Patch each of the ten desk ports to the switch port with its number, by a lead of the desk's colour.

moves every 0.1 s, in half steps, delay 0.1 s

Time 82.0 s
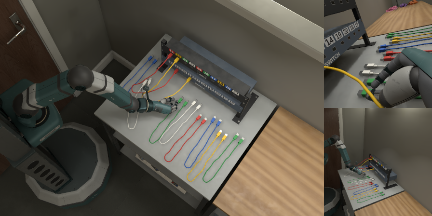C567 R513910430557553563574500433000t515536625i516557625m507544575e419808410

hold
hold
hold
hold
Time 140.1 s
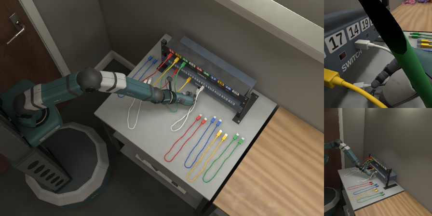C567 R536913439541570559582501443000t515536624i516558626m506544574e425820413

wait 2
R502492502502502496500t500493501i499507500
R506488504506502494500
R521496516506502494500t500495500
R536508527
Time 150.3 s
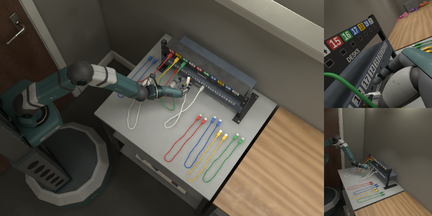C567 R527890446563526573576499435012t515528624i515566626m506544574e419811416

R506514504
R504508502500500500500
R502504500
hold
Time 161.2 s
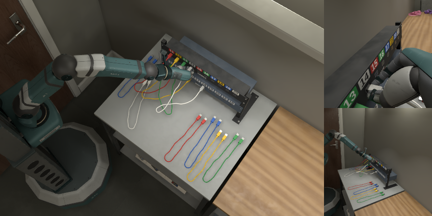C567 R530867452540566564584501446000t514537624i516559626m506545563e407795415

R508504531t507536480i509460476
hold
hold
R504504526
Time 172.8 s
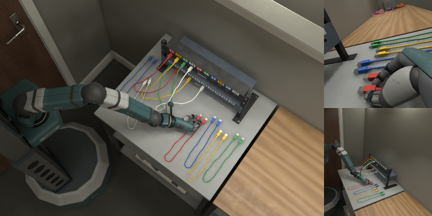C567 R541917408565553555565500424004t517534625i516561626m507544574e429827400

Rt499508497i501492497m500500499
Rt500515495i502486495m500500497
Rt500519493i503483493
Rm500500497
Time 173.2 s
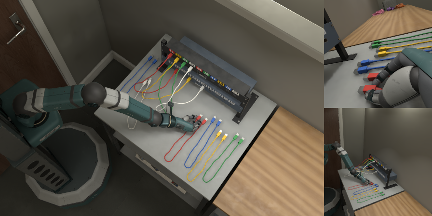C567 R541917408565553555565500424001t517535624i516559625m507544572e429827400

Ri503483493m500500497
Ri502483494m500500497
Rm500500497
hold
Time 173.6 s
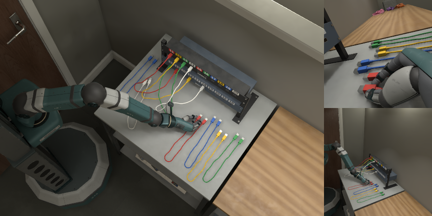C567 R541917408564553555565500424001t517536624i517559625m507544569e429827400

R498502498m500500497
R494490494
R487474487500502500500m500500497
R475456480502504500500t500514495i502485495
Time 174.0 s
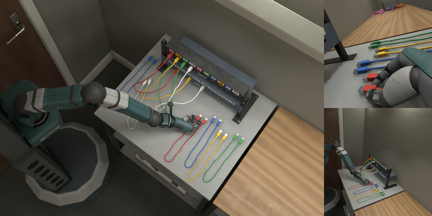C567 R540916407564553555565500424001t516536624i516559625m507544565e429826400

R460450477502504500500t500509497i502490497m500501498
R441442483502504500500t500508497i502491497
R424438492502502502500
R416436502502502502500t500511497i501489497
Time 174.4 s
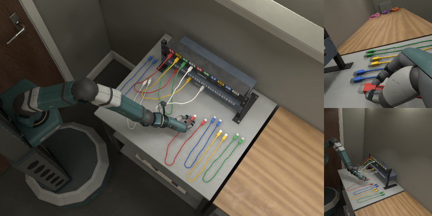C567 R531905403566552554563501422002t516535624i516559625m507545563e423814398

R413440507t500513496i501488496
R413442511502500500500t501515495i502486495
R413444513504500502500t502516494i503484494
R416452518t502518493i503483493
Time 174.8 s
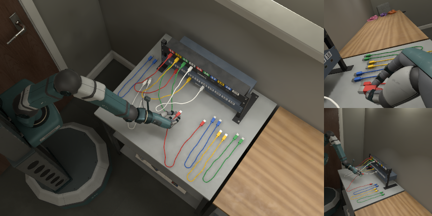C567 R512892404566552554562502422002t516535624i516559625m507545563e410797399

R445474516502498500500
R479492510500498500500t501517494
Rt501514495i503485495
Rt500509497i501491497
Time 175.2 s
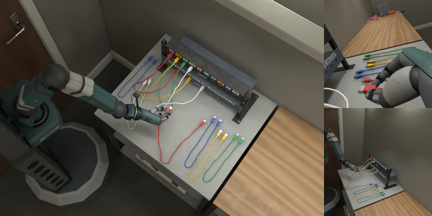C567 R503887406566552555563503422001t516536624i516559625m507545563e401789400

Rt500507498i501493498
hold
hold
R506504521500496500500
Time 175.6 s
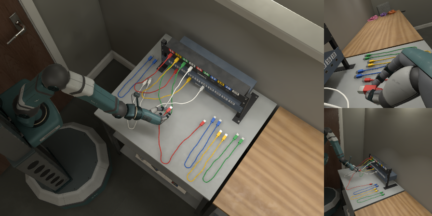C567 R503887406565552555563503422002t516535624i516560625m507545563e401789400

R515508545500492500500
R525512570498486500500
R532514585496482500500
R535516595496482502500
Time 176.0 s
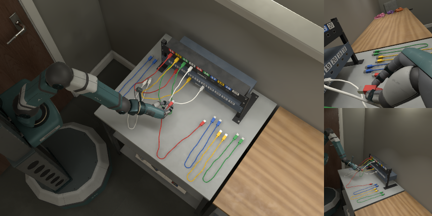C567 R507890419560552560570502428002t516535624i516560625m507545563e405792405

R537516599498482500500t500510497i502490497
R534516601498482500500t500512496i502488496
R533516597498484500500t501514495i502486495
R526512580498486500500t501516495i502485495
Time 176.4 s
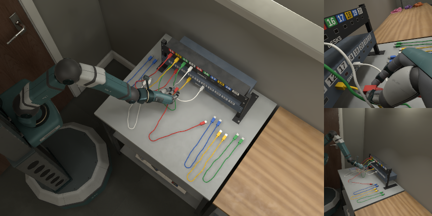C567 R515893440552554566578501438002t515536624i516559625m507545563e410798412

R521508564498490500500t501514495i502487495
R515506545498492500500t500508498i501492498
R512506533
R507502519500496498500
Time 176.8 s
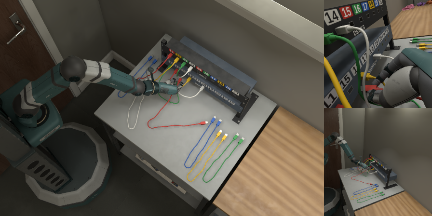C567 R518895450548555569582501443002t515536624i516560626m507545563e413802416

hold
R498502500500500500500
hold
R500500500
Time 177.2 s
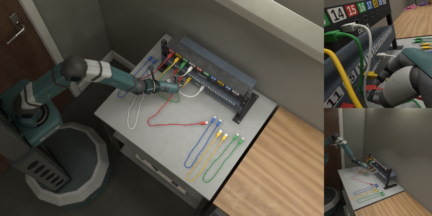C567 R518895451548554569582500443002t515536624i516560626m507545563e413802417

R502500500
R506500504502500500500
R510502507
R509502509
R508500507
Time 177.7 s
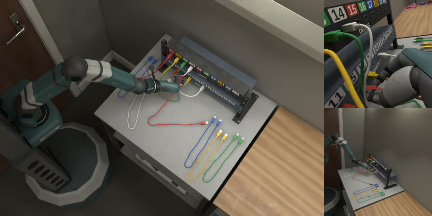C567 R520895452548554570582501443002t515536624i516560626m507545563e414803417

R508500503
R508500501
R506502500
R504500504
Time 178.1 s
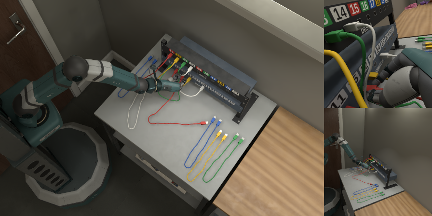C567 R521895453547554570582501443002t515536624i516560626m507545563e414804418

R504500506500500500500t501510497i502488496
R506500506t501512496i502486495
R506502506t502514496i503485495
R504502504500500500500t502516495i503483494
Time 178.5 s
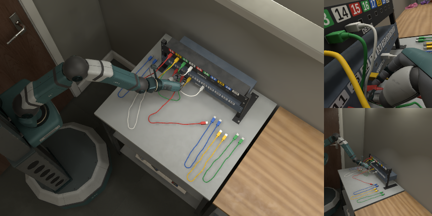C567 R521895454547554570582501443001t515536624i516560626m507545563e414804418

R502502502t503517494i503482493
Rt503518493i503481492
hold
R502502502
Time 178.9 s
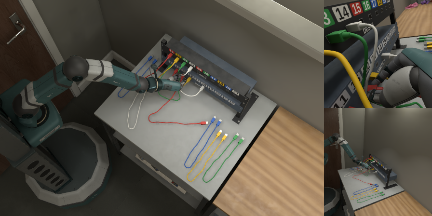C567 R521895454547554570582501443001t514537624i516560626m507545563e414804418

R500502504
R498500506
R497500510500498500500
R495500512
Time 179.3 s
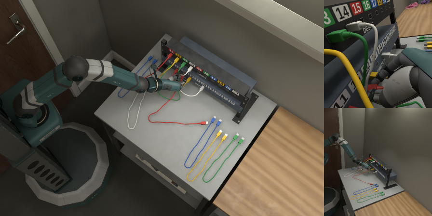C567 R521895454547554570583501444000t515538624i517561626m507545563e414804418

R495502512
R499502512500498500500
hold
hold
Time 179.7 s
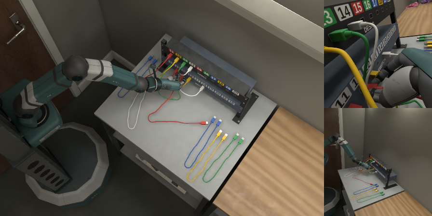C567 R521895455547554570583502444000t516538624i517561626m507545563e414804418

hold
R499502514t503526488i504470486m500500501
R501504516t504536481i506461479
R502504522500496500500t505536480i507461478
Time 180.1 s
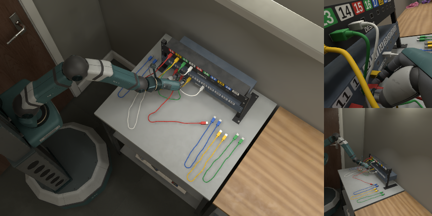C567 R520895455546554570583502444000t515538623i516561625m507545563e414804418

R504504524
R508502529500496500500m500500499
R512504533
hold
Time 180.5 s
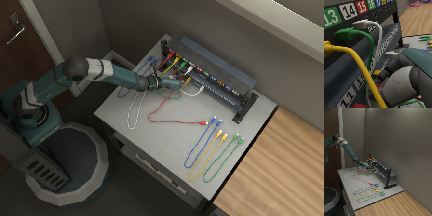C567 R521895457546554571583502445000t514540623i515562626m507545563e414805419

hold
R506504521
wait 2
R504504506t505530484i507464481m500500501
R501504492498502500500t503510495i503483493m500498503
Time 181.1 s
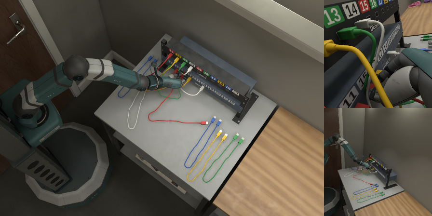C567 R521895458546554571584502445000t514540623i515562626m507545562e415805419

R500504494t501485501i500508499m499498506
R498502498500500500500t500477501i500518500m499499510
R494496494t499476501i499520501
R493490487500502500500t498479500i499516500
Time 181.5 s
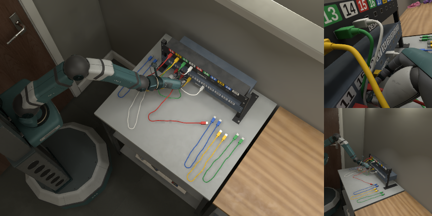C567 R521895457546554571583501445011t517529624i516567625m506543569e415805419

R489488481t499482500i499512500m500500502
R482482477500504502500t499483500i499512500m500500501
R477470466500504506500t498484500i499512500
R471464460497506510500i499503500
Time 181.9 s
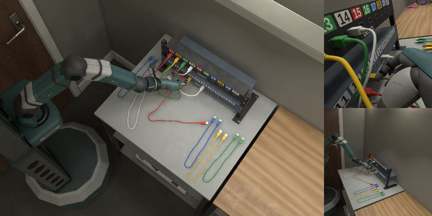C567 R519892452547554569582502443037t515511624i515583625m506543574e411799416

R471466462497504512500t499496499i500495500
R476472470497504510500t500502500
R484480479497502508500t500509501i500495500
R487484485497502508500t501510501
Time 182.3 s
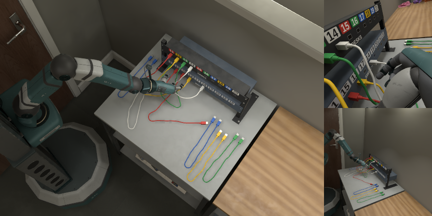C567 R513886445546558567580506440042t514505623i515580625m506543574e405793413

R493492491
hold
hold
R500500500t500501500
